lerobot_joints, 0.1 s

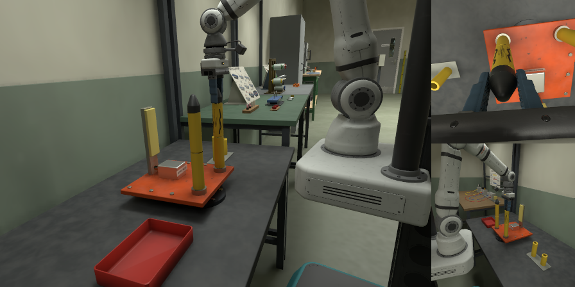R joints -23 6 117 0 57 -168, 434 161 309, 0 0 -100, -19 98 0, 33. Torso joints 456. Camera -49 866 409, 55 -78 -28, -82 -56 -4
{"j1.pos": -23.2, "j2.pos": 5.6, "j3.pos": 117.2, "j4.pos": 0.1, "j5.pos": 57.3, "j6.pos": -167.9, "grip.pos": 30, "t1.pos": 456.5}

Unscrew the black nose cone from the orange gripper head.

{"j1.pos": -23.2, "j2.pos": 5.7, "j3.pos": 117.1, "j4.pos": 0.1, "j5.pos": 57.3, "j6.pos": -167.7, "grip.pos": 40, "t1.pos": 456.4}
